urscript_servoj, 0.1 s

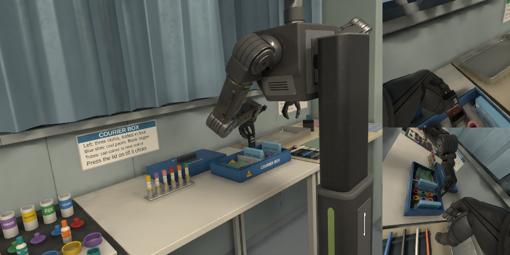R joints 30 111 -74 122 140 -21 -78, 301 -398 205, 0 1 -100, 70 72 0, 32, tips 13 17 105, 18 62 105, 4 62 105, -11 62 102, -23 63 92. L joints 40 -4 -78 84 7 -66 84, 428 -217 133, -5 -38 -92, -99 14 0, 11, tips 13 -27 104, 18 -51 106, 3 -51 105, -11 -50 102, -23 -47 92. Torso joints 853. Base. Camera -464 921 473, 76 -63 -19, -65 -75 -10
servoj([0.5285, 1.9308, -1.2864, 2.1267, 2.4365, -0.3668, -1.3570]) # right
rq_move(153) # right
set_thumb([0.013, 0.017, 0.105]) # right
set_index([0.018, 0.062, 0.105]) # right
set_middle([0.004, 0.062, 0.105]) # right
set_ring([-0.011, 0.062, 0.102]) # right
set_little([-0.023, 0.063, 0.092]) # right
servoj([0.6906, -0.0704, -1.3531, 1.4688, 0.1192, -1.1592, 1.4585]) # left
rq_move(220) # left
set_thumb([0.013, -0.027, 0.104]) # left
set_index([0.018, -0.051, 0.106]) # left
set_middle([0.003, -0.051, 0.105]) # left
set_ring([-0.011, -0.050, 0.102]) # left
set_little([-0.023, -0.047, 0.092]) # left
set_torso([0.853])
set_base([0.000, 0.000, 0.0000])

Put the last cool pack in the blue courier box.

servoj([0.5284, 1.9314, -1.2854, 2.1270, 2.4364, -0.3674, -1.3563]) # right
set_thumb([0.013, 0.017, 0.104]) # right
servoj([0.7035, -0.0664, -1.3785, 1.4600, 0.1253, -1.1462, 1.4839]) # left
rq_move(255) # left
set_thumb([0.013, -0.045, 0.098]) # left
set_index([0.017, -0.040, 0.102]) # left
set_middle([0.003, -0.046, 0.103]) # left
set_ring([-0.010, -0.046, 0.101]) # left
set_base([0.000, 0.000, -0.0001])
